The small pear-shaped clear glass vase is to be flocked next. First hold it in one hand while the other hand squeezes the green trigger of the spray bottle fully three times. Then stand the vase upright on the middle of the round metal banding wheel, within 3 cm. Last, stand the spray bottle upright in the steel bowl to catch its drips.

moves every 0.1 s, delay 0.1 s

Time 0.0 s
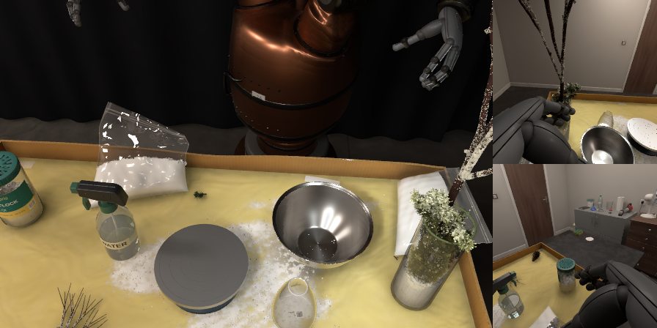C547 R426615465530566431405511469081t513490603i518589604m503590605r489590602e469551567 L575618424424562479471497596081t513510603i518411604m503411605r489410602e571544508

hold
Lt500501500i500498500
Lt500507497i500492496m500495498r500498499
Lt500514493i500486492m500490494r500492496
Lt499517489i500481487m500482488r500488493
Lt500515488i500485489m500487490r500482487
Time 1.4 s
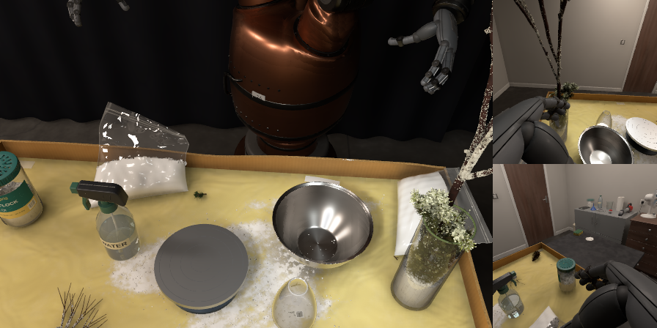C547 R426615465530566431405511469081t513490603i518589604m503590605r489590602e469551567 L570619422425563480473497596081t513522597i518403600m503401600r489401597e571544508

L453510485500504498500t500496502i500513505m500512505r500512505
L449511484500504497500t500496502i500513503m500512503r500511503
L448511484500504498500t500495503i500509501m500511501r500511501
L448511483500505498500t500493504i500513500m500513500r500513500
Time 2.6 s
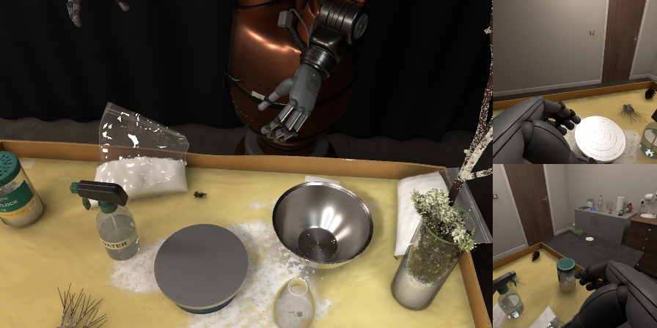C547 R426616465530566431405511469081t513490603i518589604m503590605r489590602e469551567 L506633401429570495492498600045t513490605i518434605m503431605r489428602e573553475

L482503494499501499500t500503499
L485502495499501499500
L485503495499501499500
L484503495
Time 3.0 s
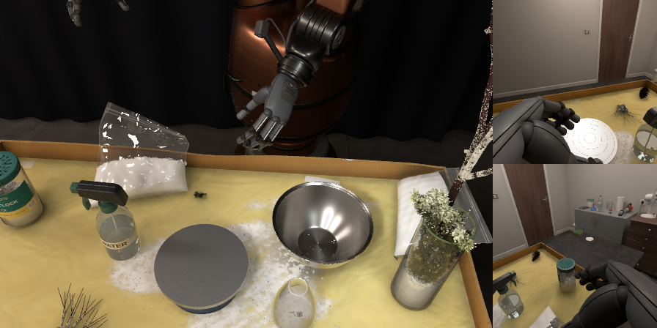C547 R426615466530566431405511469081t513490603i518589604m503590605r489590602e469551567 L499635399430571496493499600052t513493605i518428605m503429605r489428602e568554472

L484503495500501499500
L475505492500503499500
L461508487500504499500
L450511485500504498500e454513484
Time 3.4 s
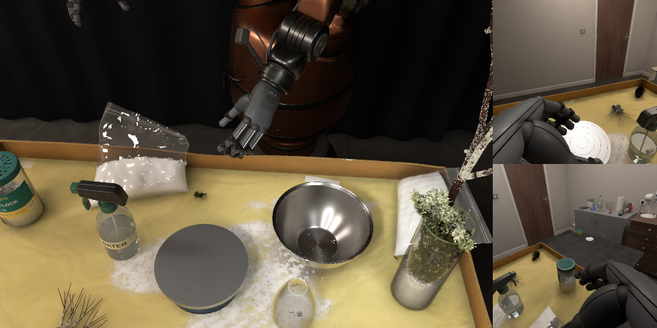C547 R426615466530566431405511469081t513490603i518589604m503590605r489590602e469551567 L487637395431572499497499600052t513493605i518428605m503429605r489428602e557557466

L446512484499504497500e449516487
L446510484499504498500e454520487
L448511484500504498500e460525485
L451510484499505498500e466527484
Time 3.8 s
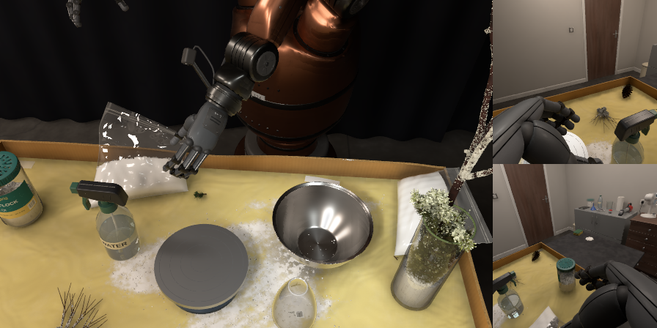C547 R426616465530566431405511469081t513490603i518589604m503590605r489590602e469551567 L464643388434575503504499600052t513493605i518428605m503429605r489428602e537565459

L451511484499505498500
L460508486
L474505490500501500500
R501499501 L487502496500501500500
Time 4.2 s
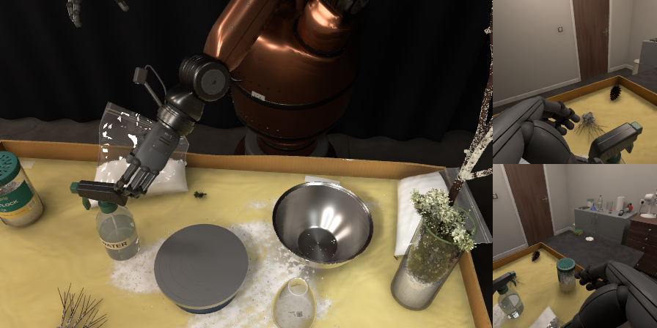C547 R426616465530566431405511469081t513490603i518589604m503590605r489590602e469551567 L447647382436576506508500600052t513493605i518428605m503429605r489428602e528577452

L496500499
hold
hold
L499500501t500499500i500502500m500501500r500501500
L498502501t500495500i500503500r500503500
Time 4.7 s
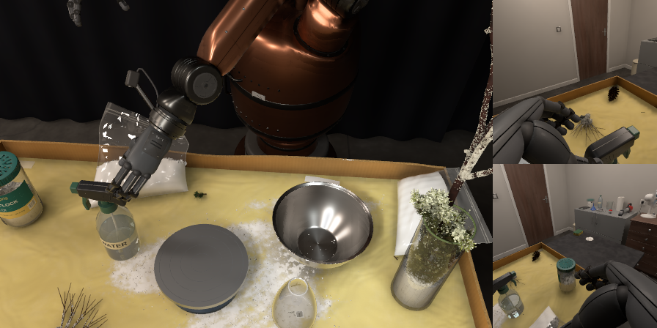C547 R426615465530566431405511469081t513490603i518589604m503590605r489590602e469551567 L445647382436576506509500600052t513493605i518428605m503429605r489428602e527578452

L496506500t501484499i500509500m500504500
L491511500t500494500i500504500m500502500
L487516500499500499500t499502500i500499500
L485518500t499507500i500497500
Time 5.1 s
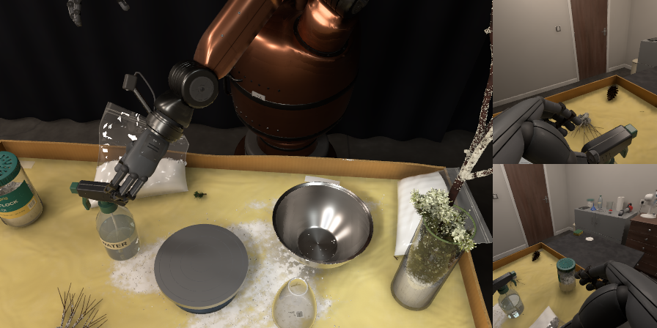C547 R426615465530566431405511469081t513490603i518589604m503590605r489590602e469551567 L442650382436576506509500600038t513484604i518435605m503431605r489431602e523581452

L485518500
L488515500
L491511500
L494506500
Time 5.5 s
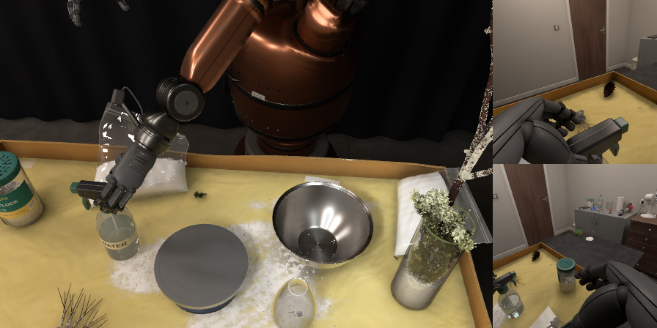C547 R426615465530566431405511469081t513490603i518589604m503590605r489590602e469551567 L437658382436577506509500600046t512490604i518432605m503431605r489431602e517587451

L496503501
hold
L500500500
Lt500494500i500505500m500505500r500505500
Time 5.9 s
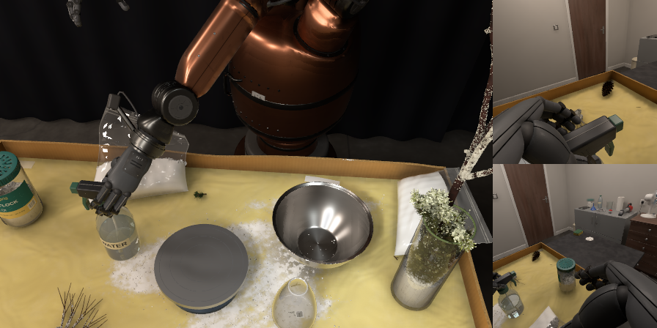C547 R426615466530566431405511469081t513490603i518589604m503590605r489590602e469551567 L435659382436577505509500600046t512490604i518432605m503431605r489431602e516588452

hold
Li500505500m500505500r500505500
Lt500496500i500505500m500505500r500505500
Lt500496500i500505500m500505500r500505500
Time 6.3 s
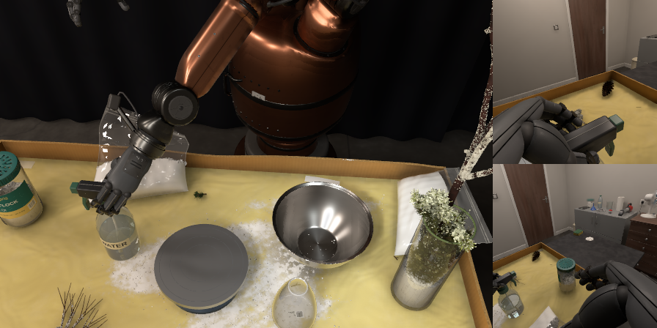C547 R426615465530566431405511469081t513490603i518589604m503590605r489590602e469551567 L435659382436577505509500600034t513484604i518438605m503437605r490436602e516589451

Li500505500m500505500r500505500
Lt500501500i500505500m500505500r500505500
Li500505500m500505500r500505500
Li500505500m500505500r500505500
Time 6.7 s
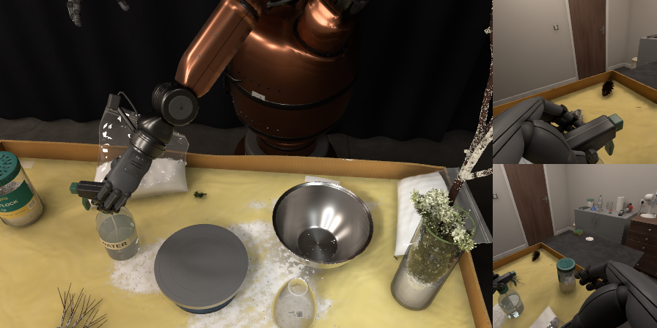C547 R426615466530566431405511469081t513490603i518589604m503590605r489590602e469551567 L435659382436577505509500600028t512484604i517444605m504444605r490443602e516588451

Li500505500m500505500r500505500
Li500505500m500505500r500505500
Li500505500m500505500r500505500
Li500505500m500505500r500505500
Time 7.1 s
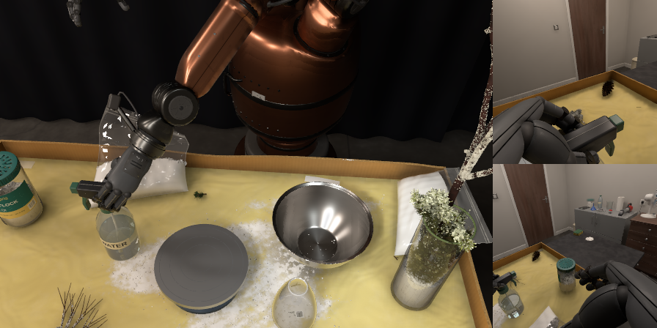C547 R426615465530566431405511469081t513490603i518589604m503590605r489590602e469551567 L435659382436577505509500600023t512485604i518449606m504449605r490449602e516588451

Li500501500m500505500r500505500
Lt501490499i500504499m500501499r500505500
Lt502476494i499510495m500503497
Lt503464488i499517492m500506496r501505498
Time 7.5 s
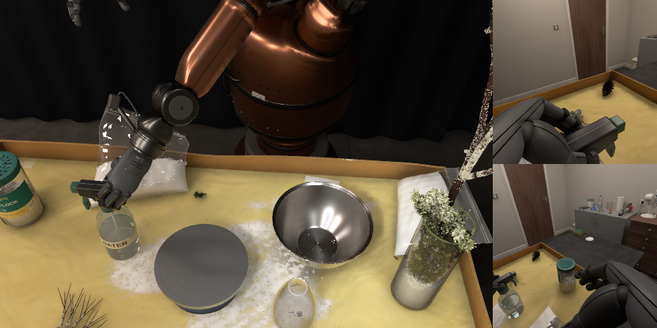C547 R426615465530566431405511469081t513490603i518589604m503590605r489590602e469551567 L435659381436577505509501600020t513484605i517451605m503451605r489452603e516588451

Lt503464486i499519491m500509496r501506497
Lt503464486i500521491m501510496r501507497
Lr501506498
Li499521490
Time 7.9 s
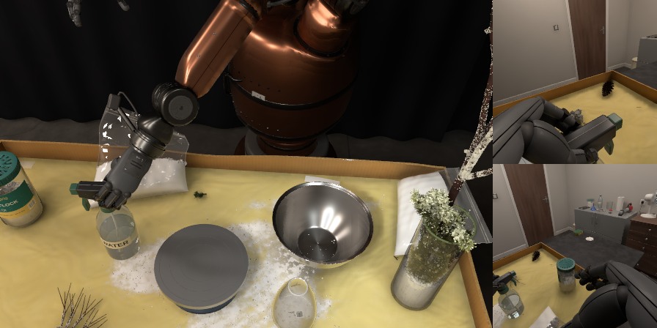C547 R426615465530566431405511469081t513490603i518589604m503590605r489590602e469551567 L435659382436577505509501600018t513482605i516452605m504452605r490453602e516588452

Lt503464485
hold
hold
L500497501
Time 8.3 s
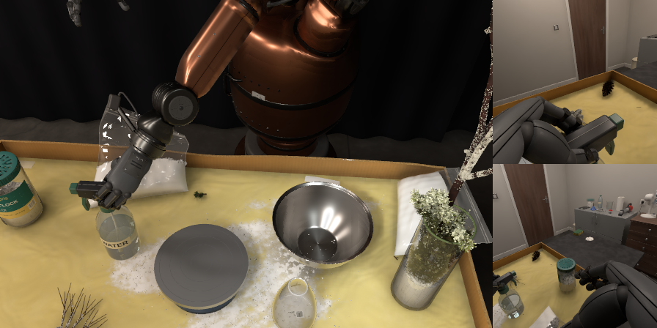C547 R426615465530566431405511469081t513490603i518589604m503590605r489590602e469551567 L435659382436577505509501600018t514483605i519452605m504452605r490453603e516589452

L500494501
L501487501
L504480502
L510474507500498500500
